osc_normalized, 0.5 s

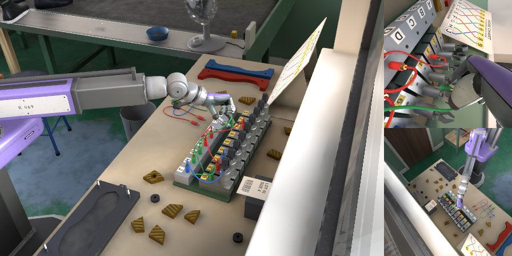R 788 395 134, 67 -22 -71, 30 95 -1, 0, tips 16 38 121, 16 61 122, 7 33 70, -8 29 64, -17 31 56. Base. Camera 1142 -647 962, -34 71 -61, 92 40 -4

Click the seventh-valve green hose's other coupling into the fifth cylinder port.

[0.060, 0.002, -0.253, -0.007, -0.010, 0.003, 1.00, -0.007, -0.046, 0.023, -0.008, 0.050, 0.016, 0.000, 0.000, 0.000, 0.000, 0.000, 0.000, 0.000, 0.000, 0.000, 0.000, 0.000, 0.000]
